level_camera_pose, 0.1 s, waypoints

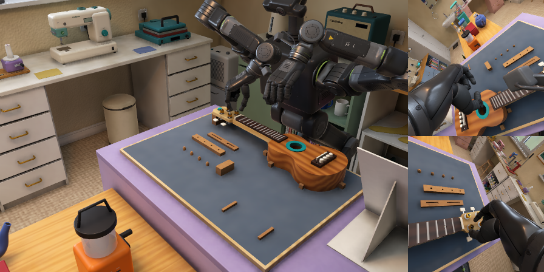R 111 587 1194, 0 100 0, -100 0 1, 11, tips 15 29 125, 15 66 126, 7 44 74, -10 40 66, -21 39 60. L 215 484 1007, -1 100 0, 77 0 64, 10, tips 17 -29 106, 17 -65 108, 6 -43 74, -10 -40 66, -21 -39 59. Base. Camera 686, 0 51 86, 100 1 0
R528647548500600500400500501011t500500500i500500500m500500500r500500500l500500500 L554621502499600500577500564010t500500500i500500500m500500500r500500500l500500500 B500500500

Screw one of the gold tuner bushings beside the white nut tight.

R528647548500600500427500431011r500500499l499500499 L554621502500600500577500563011
